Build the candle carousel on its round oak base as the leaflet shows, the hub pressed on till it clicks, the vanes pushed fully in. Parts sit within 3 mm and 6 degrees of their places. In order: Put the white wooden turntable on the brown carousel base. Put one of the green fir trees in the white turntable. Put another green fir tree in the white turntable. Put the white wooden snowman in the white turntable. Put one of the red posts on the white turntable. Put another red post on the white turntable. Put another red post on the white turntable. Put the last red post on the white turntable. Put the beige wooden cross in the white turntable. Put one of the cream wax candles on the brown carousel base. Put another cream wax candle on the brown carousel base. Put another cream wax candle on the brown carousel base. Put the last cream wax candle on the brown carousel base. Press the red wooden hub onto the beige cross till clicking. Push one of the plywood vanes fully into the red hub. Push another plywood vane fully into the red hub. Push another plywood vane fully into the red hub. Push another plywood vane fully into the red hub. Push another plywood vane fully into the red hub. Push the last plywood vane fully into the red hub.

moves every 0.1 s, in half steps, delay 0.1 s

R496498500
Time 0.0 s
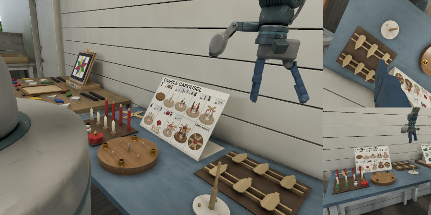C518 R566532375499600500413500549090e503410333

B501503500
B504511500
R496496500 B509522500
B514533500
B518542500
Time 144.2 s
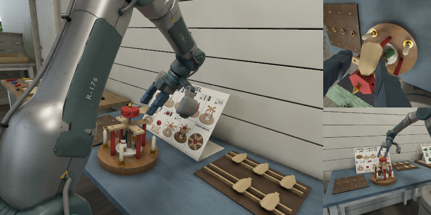C518 R493564426450586511546538419049e481473343

R558458488500508498500
R582468489496520498500
R589496481490548498500
R581524471488574498500
R572538461486588497500
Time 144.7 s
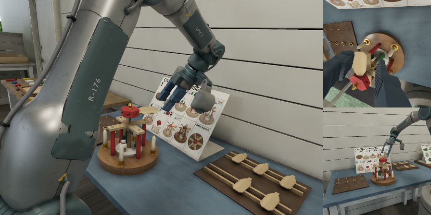C518 R510559423454587519527534410046e485473340

R572540461484592499500
R573542463482592501500
R573540463484592503500
R572540461486592505500
R572540459486592507500
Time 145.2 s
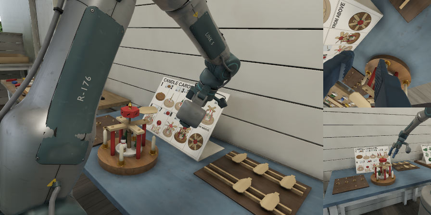C518 R528569413475590536452520415046e485470331

R572540459488592512500
R572540461489590514500
R572540459493590514500
R572538459495592514500
R572538459499592514500
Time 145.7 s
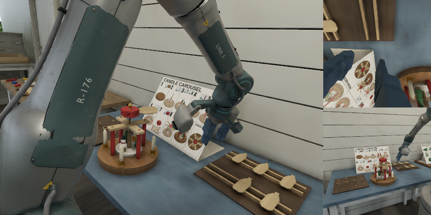C518 R547580403494592540404505474046e488470328

R570540459501592514500
R572540459503590514500
R570538459505590514500
R561534464508580510500
R551528468508568508500
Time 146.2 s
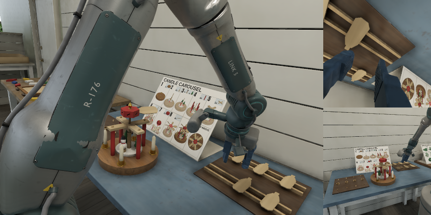C518 R565591393513591538414491550046e494472327

R537518477506550504500
R527512483504534502500
R512504492502518500500
R502500496
hold
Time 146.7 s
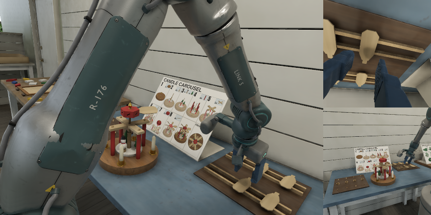C518 R573595389522591536436486576046e498474328

hold
hold
R498518498
R498538498
R500546496
R500536496
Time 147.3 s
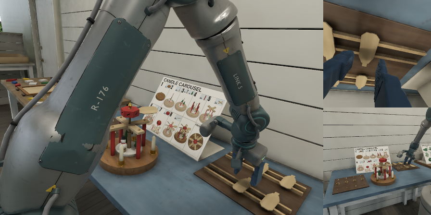C518 R573599388523591536436486575046e499475329

R500528494
R500522494498500498482
R500512496
hold
hold
